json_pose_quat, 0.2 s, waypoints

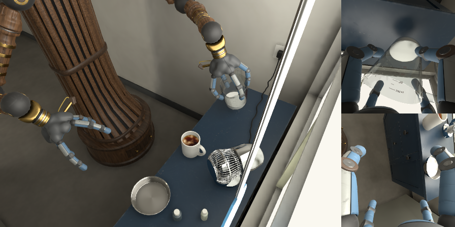R 549 -453 152, 44 33 -83, 65 -76 4, 195, tips 0 -110 179, 109 0 179, 0 109 179, -109 0 179. L 896 110 157, 44 3 -90, -73 60 -33, 121, tips 0 67 179, 60 2 179, 0 -73 178, -66 2 179. Camera 1169 -650 900, -43 50 -75, 81 59 -7
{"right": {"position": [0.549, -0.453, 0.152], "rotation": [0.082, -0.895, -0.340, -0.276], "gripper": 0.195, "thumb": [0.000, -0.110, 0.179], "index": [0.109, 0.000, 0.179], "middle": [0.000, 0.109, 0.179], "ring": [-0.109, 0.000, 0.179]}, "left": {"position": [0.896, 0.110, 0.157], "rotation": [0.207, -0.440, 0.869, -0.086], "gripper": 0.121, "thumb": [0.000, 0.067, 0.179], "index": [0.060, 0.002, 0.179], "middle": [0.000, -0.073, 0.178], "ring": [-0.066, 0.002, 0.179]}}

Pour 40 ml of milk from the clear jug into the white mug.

{"right": {"position": [0.549, -0.452, 0.152], "rotation": [0.081, -0.895, -0.340, -0.276]}, "left": {"position": [0.893, 0.045, 0.167], "rotation": [0.239, -0.324, 0.915, -0.014], "gripper": 0.107, "thumb": [0.000, 0.052, 0.176], "index": [0.040, 0.003, 0.174], "middle": [-0.001, -0.057, 0.177], "ring": [-0.043, 0.004, 0.174]}}
